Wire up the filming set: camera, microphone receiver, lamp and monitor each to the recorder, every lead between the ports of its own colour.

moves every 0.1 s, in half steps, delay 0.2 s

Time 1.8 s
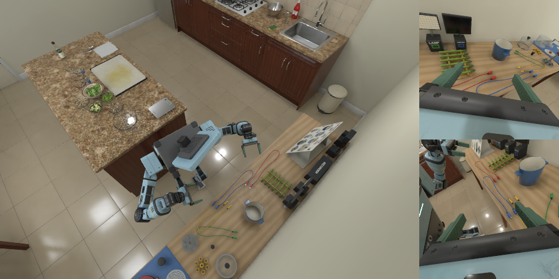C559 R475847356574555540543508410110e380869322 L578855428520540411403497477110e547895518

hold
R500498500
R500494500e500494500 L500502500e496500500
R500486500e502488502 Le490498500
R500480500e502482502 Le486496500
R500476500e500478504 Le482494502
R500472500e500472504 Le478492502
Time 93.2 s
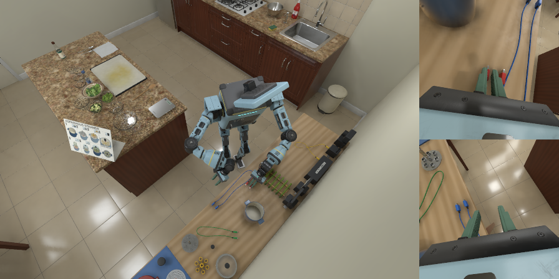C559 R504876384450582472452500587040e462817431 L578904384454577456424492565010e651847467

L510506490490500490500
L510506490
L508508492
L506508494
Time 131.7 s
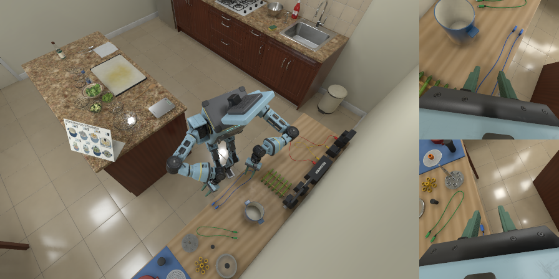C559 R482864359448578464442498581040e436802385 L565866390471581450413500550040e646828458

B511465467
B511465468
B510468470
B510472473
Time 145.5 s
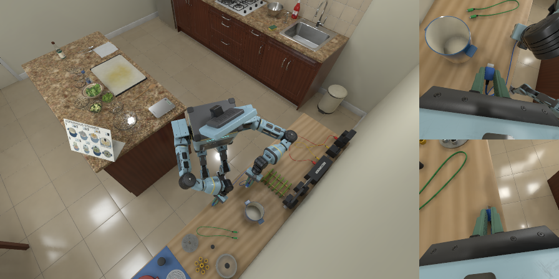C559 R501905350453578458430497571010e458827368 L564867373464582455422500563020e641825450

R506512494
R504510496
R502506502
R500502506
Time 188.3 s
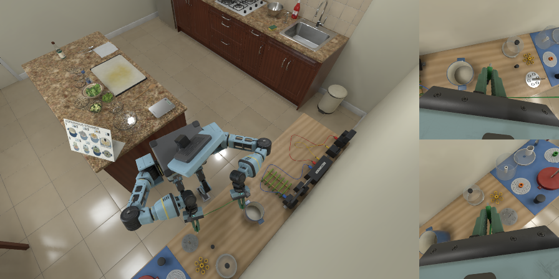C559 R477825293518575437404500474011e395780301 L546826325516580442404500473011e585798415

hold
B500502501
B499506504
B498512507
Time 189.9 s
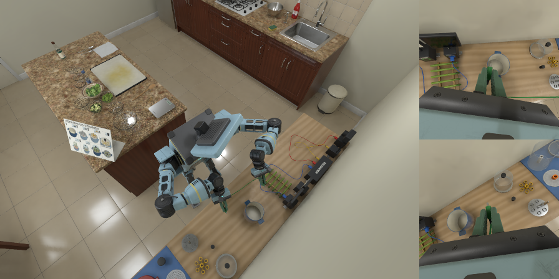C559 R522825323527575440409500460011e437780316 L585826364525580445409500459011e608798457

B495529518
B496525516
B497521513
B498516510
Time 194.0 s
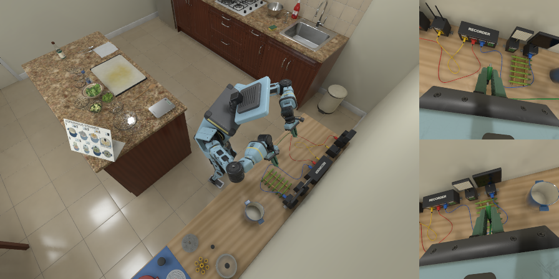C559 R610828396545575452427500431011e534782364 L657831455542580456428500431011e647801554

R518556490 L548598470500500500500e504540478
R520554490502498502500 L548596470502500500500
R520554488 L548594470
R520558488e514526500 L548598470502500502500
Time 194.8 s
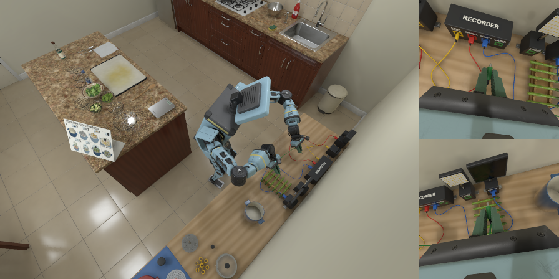C559 R619853391545577454428500431011e541796363 L679874442540582459428500431011e649822540

R520556488 L524560452
R518556490502498502500 L518550450
R518554490e514524506 L512544450
R518556488 L510542452
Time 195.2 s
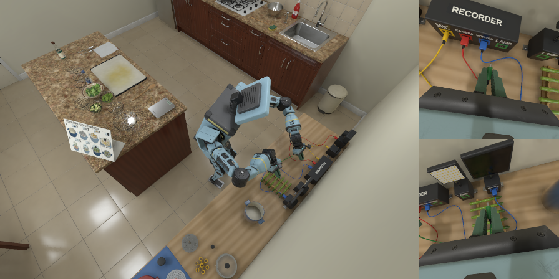C559 R622864389545577454428500431011e543802364 L684887434540582459428500431011e648827531

R520554488 L510540454
R520558490 L508534460
R518552490 L506522468
R514542492 L504512482
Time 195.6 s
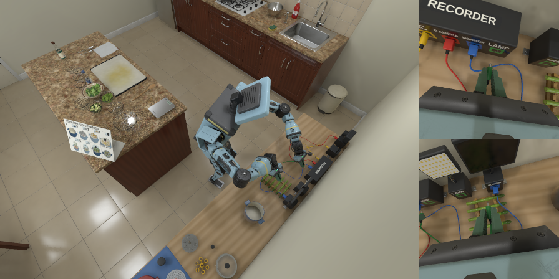C559 R627876387544577455428500430011e546808365 L687897424540582459428500431011e644833518

R510528494 L502504494
R506514496
hold
R500500500
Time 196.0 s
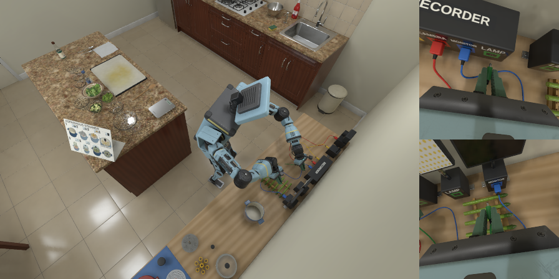C559 R630886385544577455428500430011e549814366 L688900419540582459428500431011e642835512

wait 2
R500500500500500502500 L504502498
L506504496
L508506494
L508504492
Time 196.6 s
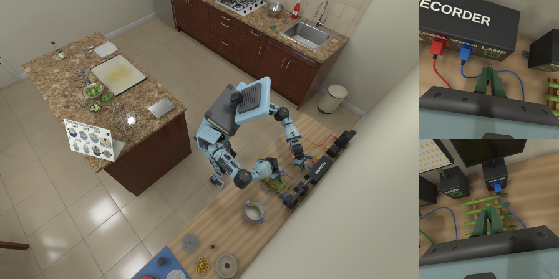C559 R630886385544578455428500430011e549814366 L688900419540582459428500430011e641835512

L508502492
L508500492500502500500
L508500492
L508500492
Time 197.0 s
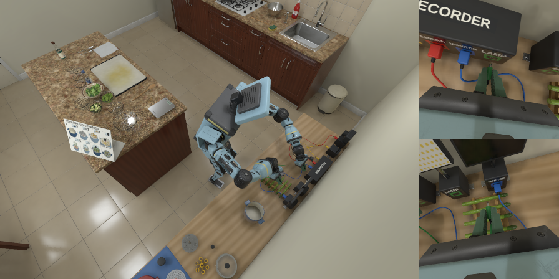C559 R630886385544578455428500430011e549814367 L690901418540582459428500431011e640835509

L508500492
L508500490
L508500490
L508500492
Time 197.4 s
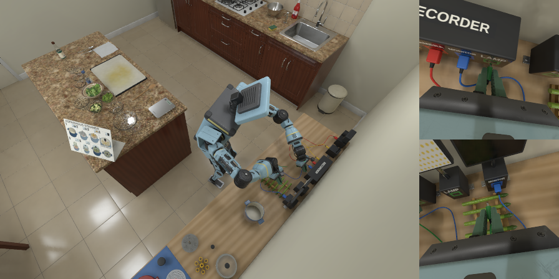C559 R630886385544578455428500430011e549814367 L692901416540582458428500431011e639836507

L510500490
L514500486
L516500484
L516500484
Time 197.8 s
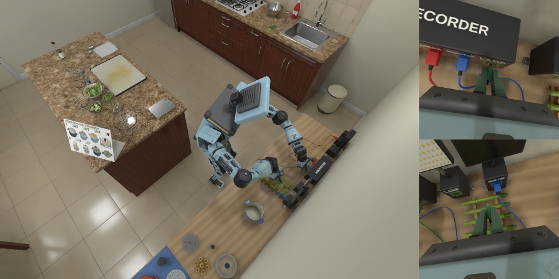C559 R630886386544578455428500430011e549814367 L693901415539582459428500431011e637836504

R502502498 L518502482
L518502482
L502502498498500498500
hold
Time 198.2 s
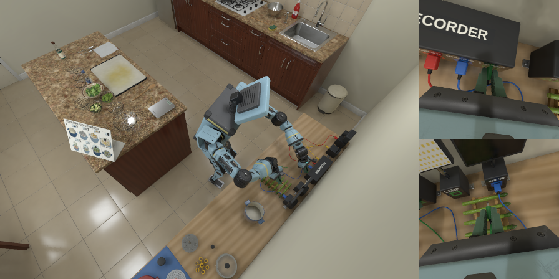C559 R630885386544578455428500430011e549814367 L694901414538583460428500431011e635836499

hold
hold
hold
hold
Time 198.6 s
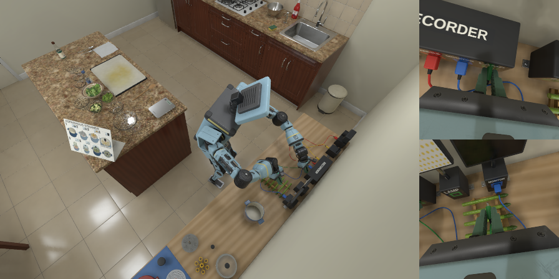C559 R630886385544578455428500430011e549814366 L694901414539583459428500431011e636836501

L500500498498500498500
L500500500
hold
R500500500
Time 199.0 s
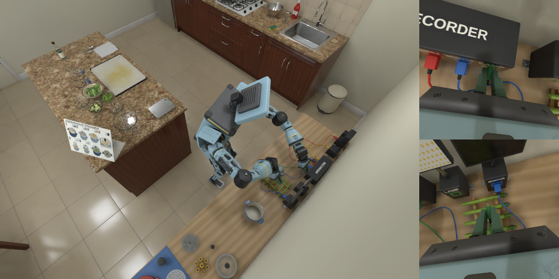C559 R630886385544578455428500430011e549814367 L694901414540582459428500431011e637836502

hold
hold
L498500500498500500514
hold
L500500500500500500500
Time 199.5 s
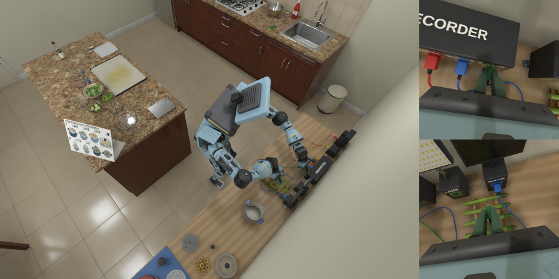C559 R630886385544578455428500430011e549814367 L694901414540582459428500431011e637836502

hold
L498490502
L496474506
L496454514
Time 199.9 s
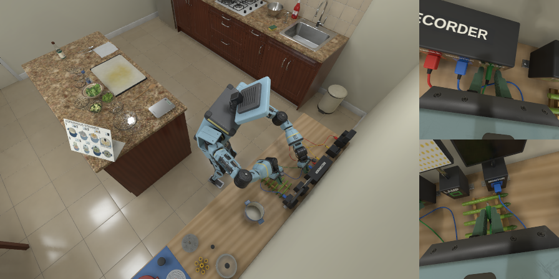C559 R630886385544578455428500430011e549814367 L694901414539582459428500431025e637835503

L496438526
R512504506 L502432546500500500507
R534512516 L509438572
R560522531 L515446590500500500506
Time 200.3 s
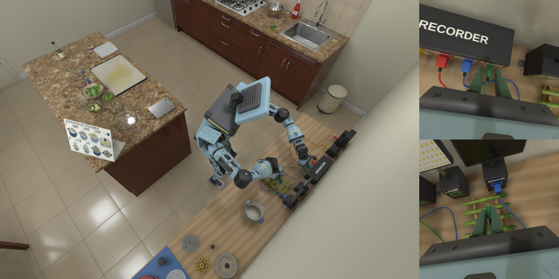C559 R630886385544578455428500430011e549815367 L693890418540582458428500431025e643829513

R578528541 L519450598
R584530541 L519450598500500500506
R580532533 L517448596
R570532519 L515456584
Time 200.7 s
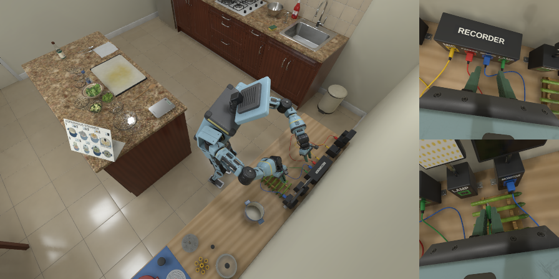C559 R644891392543578455428500430011e561821379 L696879437540582458428500431042e649823535

R558530503 L511466562e499478560
R544526490 L506482538e500484534
R530522484 L504492514
R518514488 L500500502500500502503
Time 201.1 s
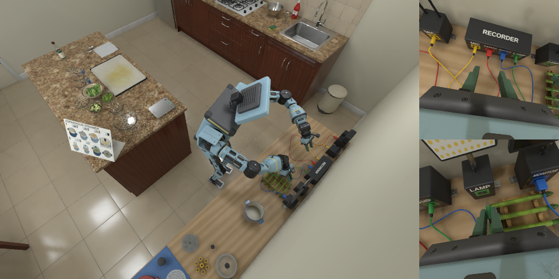C559 R656897395543578455428500430011e568826388 L698871452540582458428500431042e649820547

R508506494500502500500
R502502498 L500500500500500500500
hold
hold
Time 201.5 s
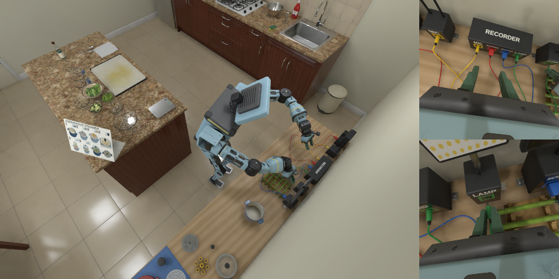C559 R661900393543578455428500431011e570829393 L699870454540582458428499431045e649819548

hold
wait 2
R502502498
R504504496
R506506494
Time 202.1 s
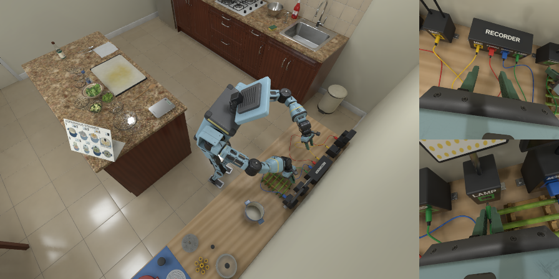C559 R661901393543578454428500431011e570829393 L699870454540582458428500431045e649819548

R506504494
R506502494
R508502494
R508500492
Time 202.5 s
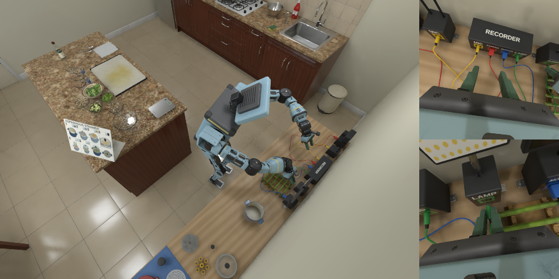C559 R662901392543578454427500431011e570830394 L699870454540582458428500431045e649819548

R508500490
R508500490
R508500490
R510500486
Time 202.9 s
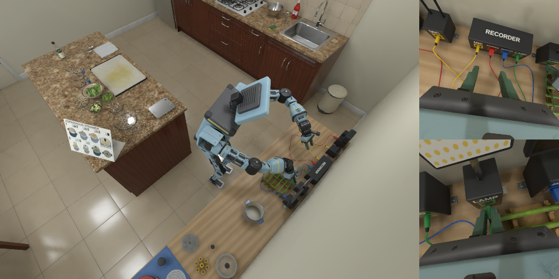C559 R664902390543578455428500431011e571830395 L699870454540582458428500431045e649819548

R512500484
R514500482498498498500
R516500480
R518500476
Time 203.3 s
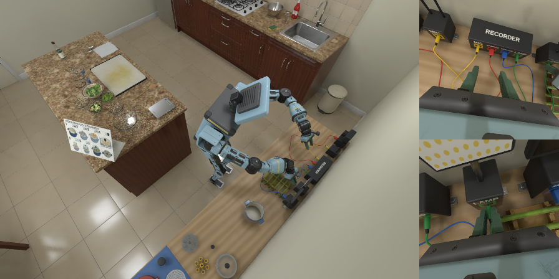C559 R664902390542579455428499431011e571831397 L698869454540582458428500431045e649819548

R518500478
R520500476
R502502498500500500500
R502502498498500496500
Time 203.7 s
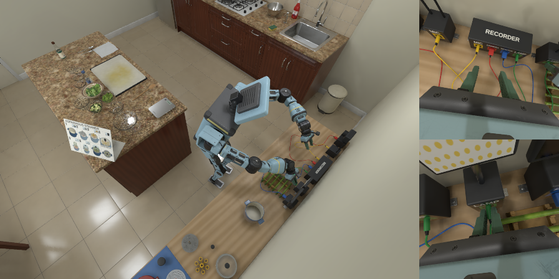C559 R665902389542580456428499431011e572832398 L698869454540582458428500431045e649819548

hold
hold
hold
hold
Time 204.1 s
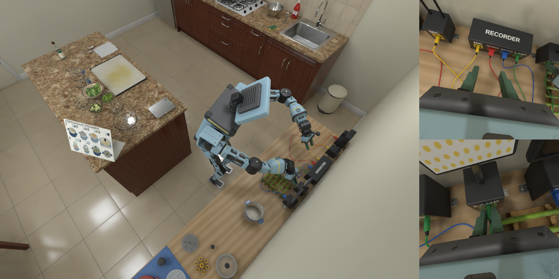C559 R665902389543579455428500431011e572831397 L699869454540582458428500431045e649819548

R500500498498500498500
R498500500
hold
hold
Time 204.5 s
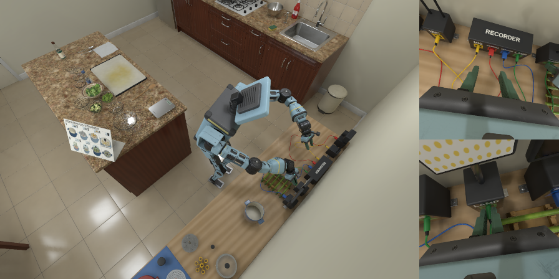C559 R665902389543578455428500431011e571831396 L699870454540582458428500431045e649819548

R498500500500500500514 L494494510
R498496500 L490488518
R496480504 L486482528500498500500
R494460510500500500503 L484480534498496500500
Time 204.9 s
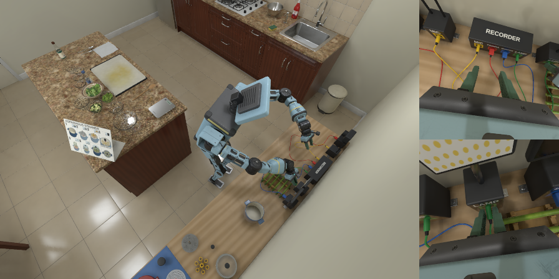C559 R665902389543578455428500431023e571831396 L698869455540582458428500431045e649819549

R486438516 L482480536
R474422526500500500510 L482480536500498498500
R460416540 L482478536500498498500
R450414548500502500507 L482478536
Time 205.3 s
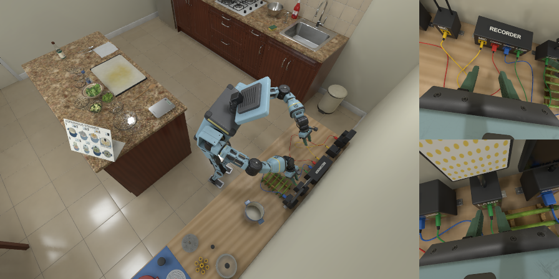C559 R663892391544578455428500430035e570826392 L694865462541581458429499429045e648817557

R446406527502504500500e476436462 L482480536500498500500
R450400498504504500500e466434456 L482480536498498500500
R458404460506506500500e456442452 L482480534498498500500
R469410434506506498503 L482480534500498500503
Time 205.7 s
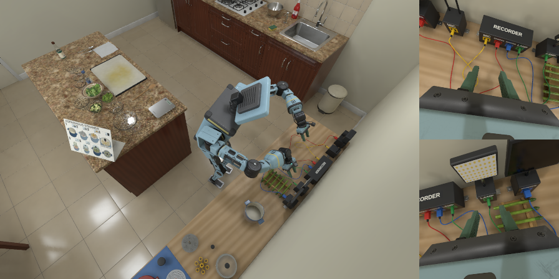C559 R651869397543578455427501432045e564810381 L690860471542581458430500428045e645815568

R475416420506506498500 L482480534500498500500
R477418416506508500500 L482480536500498498500
R477418416506508500500 L482478536500496498500
R477416416506506498503 L482480536
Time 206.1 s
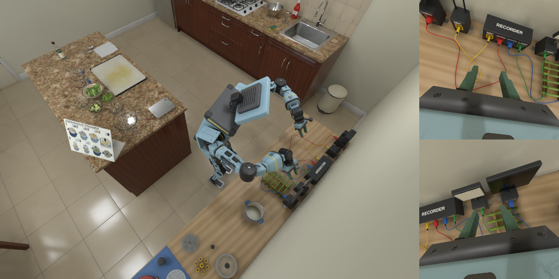C559 R646853384543579456424504435048e556803373 L686856477543580459431499427048e642814573

R479418416506506498500 L482480534498498500500
R479418416506506498500 L482480536
R479418416506506498500 L482480536500498500500
R477416416506508496503e468466490 L482480536500498500500
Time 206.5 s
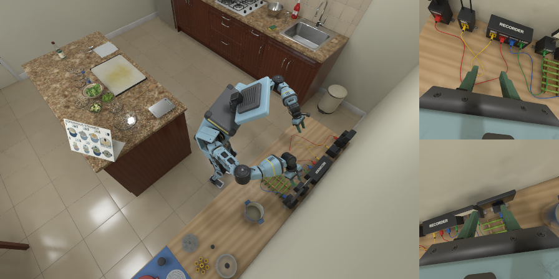C559 R641835366541581458421508439051e546796367 L682851485545579459433500426048e639813581

R477418416506508498500 L482478536500498500500
R477418416504506498500 L482478536500498500500
R477418418504506498500 L482480536500498500500
R479422420504506496500 L484482534500496498500
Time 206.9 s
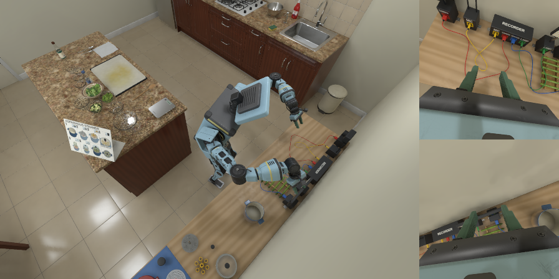C559 R637817348540582459418512443054e540790364 L678846493546579460434500425048e634812588

R483436436504504496500 L486484528
R486456456504504498503 L490490520
R494478478 L496494510
hold
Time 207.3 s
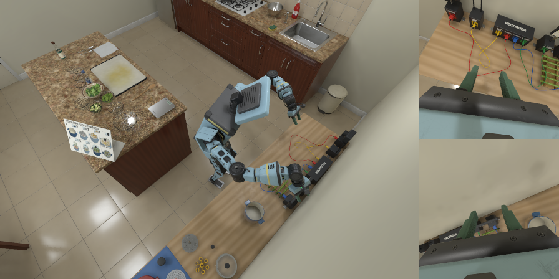C559 R633803332541583461417516447054e539785366 L675843499547579460435500424048e629811594

hold
hold
hold
hold
B500500499
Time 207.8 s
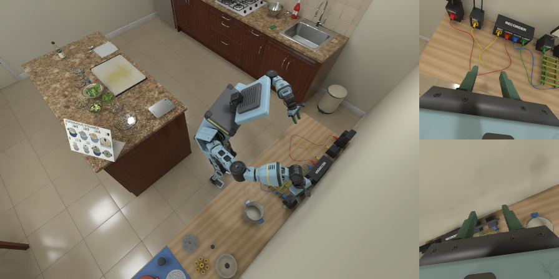C559 R632801331540583461416516447057e540783367 L675842500547579460435500424048e629811595

B500498492
B499495480
B498491465
R496500496500500500500 B498487452
B497484441
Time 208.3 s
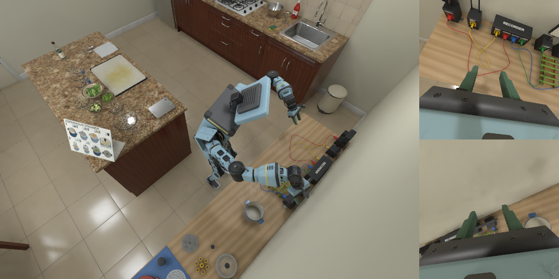C559 R628801328539583460415516450057e536783366 L674843496546579459433500425048e631811592

B497482433
B496481428
B496480426
B496480427
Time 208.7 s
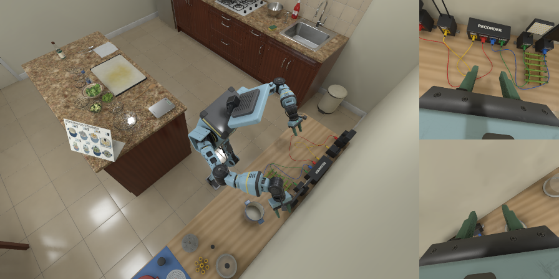C559 R588801305531583453407516467057e501783360 L667842461537579451420500440048e644811560

R500500500 B496481430
B497484437
B498486447
B498489459
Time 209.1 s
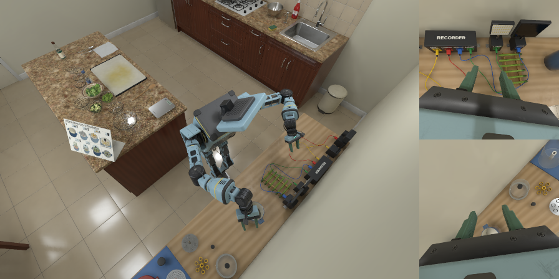C559 R546801291521583448402516485057e476783361 L653842429527579445410500456048e649811535

B499493473
B499497487
B500498492
B502496484
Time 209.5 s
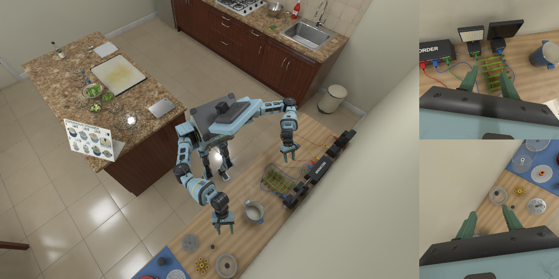C559 R516801286515583446401516498057e455783365 L639842409520579442405500468048e650811514

B504492469
L496500494500500500500 B505488454
B505485442
B506483434
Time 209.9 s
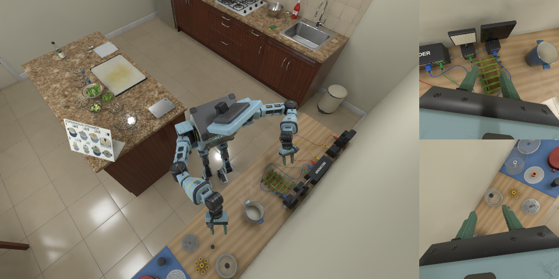C559 R506800285511583445401516503057e449783366 L636842402517579441404500473048e650811506

B507482429
L500500502 B507481426
B506481426
B506482429
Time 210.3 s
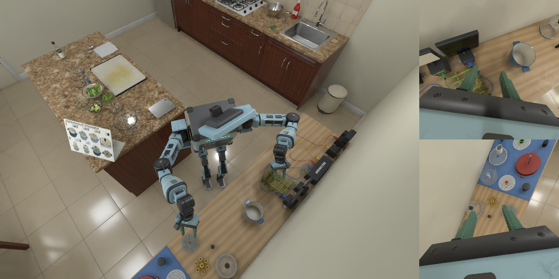C559 R458801283499583444404516524057e416783377 L609842370504579438400500494048e645811464

B506484437
B505486446
B504489458
B503493471
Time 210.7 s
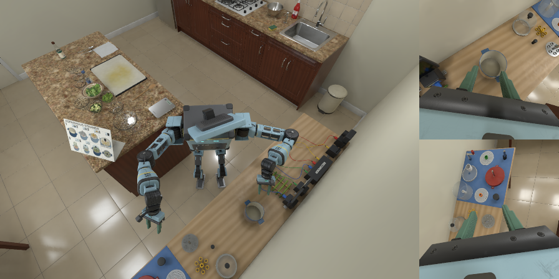C559 R417801290489583445410516541057e397783388 L582842348493579439401500512048e637811439

B502497485
B501499492
B503498485
B506495470
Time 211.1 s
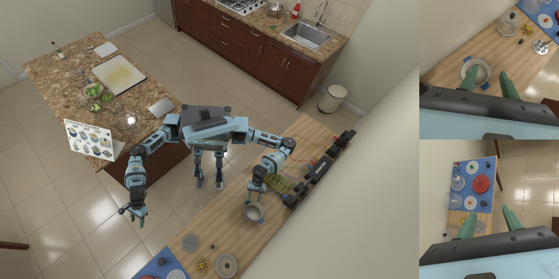C559 R397801297484583446414516549057e386783396 L566842339487579440402500521048e630811424

B510492455
B512490444
B514488435
B515487429
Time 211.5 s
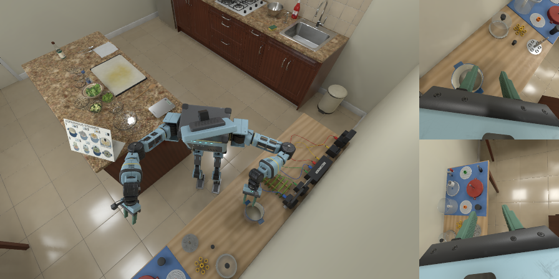C559 R383801303480583447419516556057e379783402 L555842331482579441404500529048e624811411

B515487426
B515487426
B514487429
B513489435
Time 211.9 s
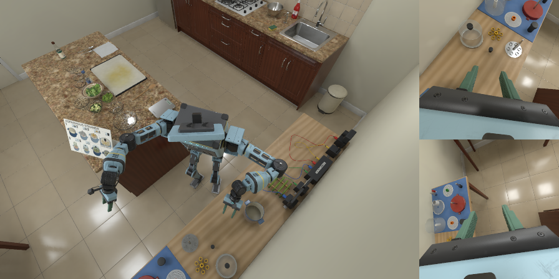C559 R345801323469583453432516571057e362783421 L519843315470579446412500548048e603811379

B511491445
B509493457
B507495470
B504497484
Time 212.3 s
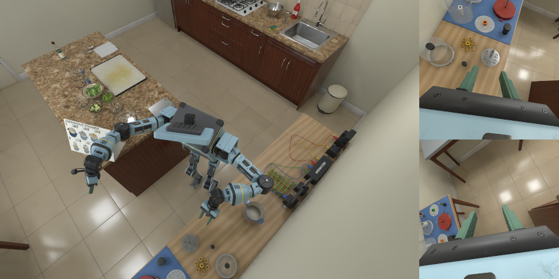C559 R313801349461583459447516583057e349783442 L483843307461579453423500564048e578811354

B502499491
B503500486
B507500472
B512499457
